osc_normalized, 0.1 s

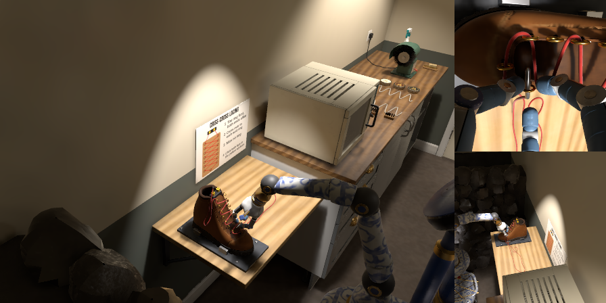R 606 22 925, 41 1 -91, 75 -57 33, 25, tips 0 -15 147, 14 8 147, -27 15 147. Base. Camera 121 1125 2038, 38 -75 -54, -87 -48 5

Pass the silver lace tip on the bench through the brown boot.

[0.000, 0.000, 0.000, 0.000, 0.000, 0.000, 0.66, 0.000, 0.000, 0.000, 0.000, 0.000, 0.000, 0.000, 0.000, 0.000, 0.000, 0.000, 0.000]
